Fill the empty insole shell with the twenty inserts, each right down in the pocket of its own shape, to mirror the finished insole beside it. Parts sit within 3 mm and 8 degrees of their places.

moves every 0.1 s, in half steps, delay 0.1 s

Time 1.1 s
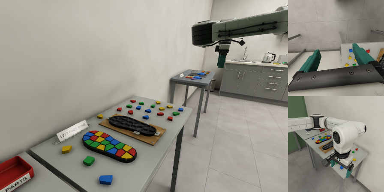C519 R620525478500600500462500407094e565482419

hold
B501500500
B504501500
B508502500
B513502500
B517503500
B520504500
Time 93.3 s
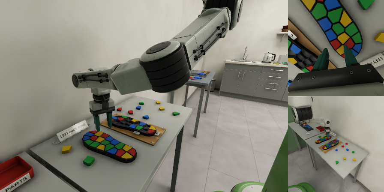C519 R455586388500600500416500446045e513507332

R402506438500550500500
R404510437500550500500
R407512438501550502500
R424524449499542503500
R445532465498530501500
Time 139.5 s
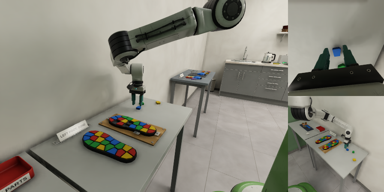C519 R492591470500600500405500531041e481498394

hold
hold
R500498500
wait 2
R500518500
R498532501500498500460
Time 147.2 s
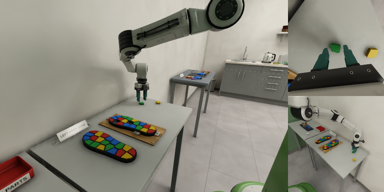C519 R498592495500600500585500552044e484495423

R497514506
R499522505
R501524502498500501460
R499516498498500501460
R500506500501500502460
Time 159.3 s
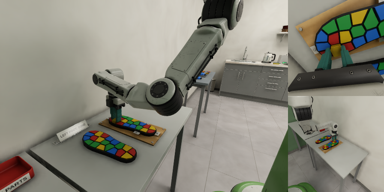C519 R466591419500600501576500435030e518533354

hold
R500504500
R500496500
R499494498497498499500
R501494497
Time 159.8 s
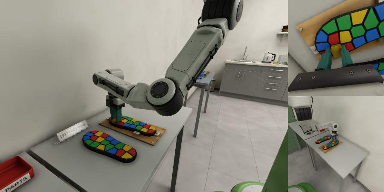C519 R466591419500600500576500435030e518534354

R502500499500498500500
R500506500
R500510500
R500512500
hold
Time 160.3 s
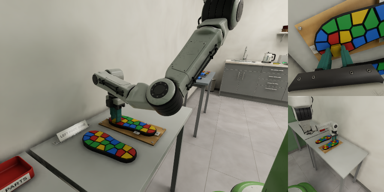C519 R466592419500600500577500436030e518534355

hold
hold
R500500500500500500510
R500500500500500500505
hold
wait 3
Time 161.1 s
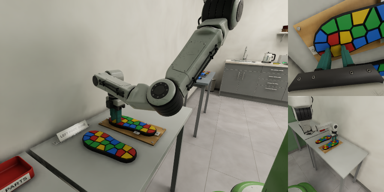C519 R466593419500600500577500436035e518534355

R500498500
R500486500e494492494
R503470501500500500535e491488492
R513446502e491486489
R524426505e494486485
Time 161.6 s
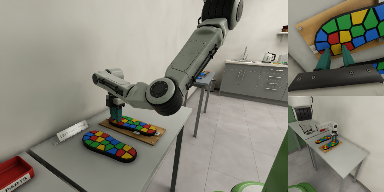C519 R466590419500600500577500436035e517533354

R539424508e493482483
R547430510e483468475
R554438510500500500500e475454468
R562442511e470446469
R570444513e465438472
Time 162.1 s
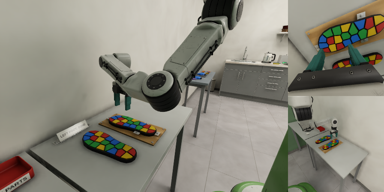C519 R476572421499600500577500436070e514526348

R570448513e459430477
R547466510e470450485
R519486505e486478496
hold
hold
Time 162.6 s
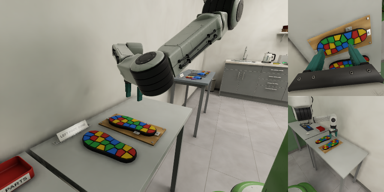C519 R489562424499600500577500436070e507513343

hold
hold
hold
hold
hold
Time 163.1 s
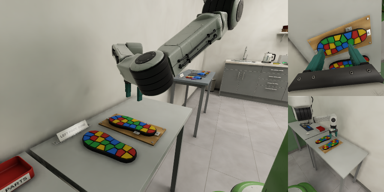C519 R489562424500600500577500436070e507513343

hold
hold
hold
hold
hold
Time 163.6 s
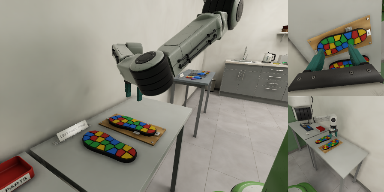C519 R489562424500600500577500436070e507513343

done
